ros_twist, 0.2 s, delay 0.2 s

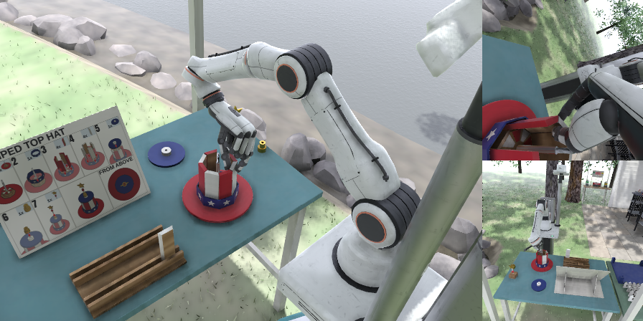R 542 14 953, -26 37 -89, -87 -48 5, 0, tips 21 52 176, 23 83 178, 9 64 89, -14 61 79, -31 60 72. Base. Camera -168 661 1857, 53 -51 -68, -66 -75 4

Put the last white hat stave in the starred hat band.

twist: {linear: {x: 0.000, y: 0.000, z: 0.000}, angular: {x: 0.00, y: 0.00, z: 0.00}}
gripper: {position: 0.009}
thumb: {thumb_x: 0.005, thumb_y: -0.009, thumb_z: 0.000}
index: {index_x: 0.000, index_y: 0.000, index_z: 0.000}
middle: {middle_x: 0.000, middle_y: -0.010, middle_z: 0.041}
ring: {ring_x: 0.000, ring_y: -0.005, ring_z: 0.025}
little: {little_x: 0.004, little_y: -0.016, little_z: 0.026}
cmd_vel: {linear: {x: 0.000, y: 0.000}, angular: {z: 0.00}}
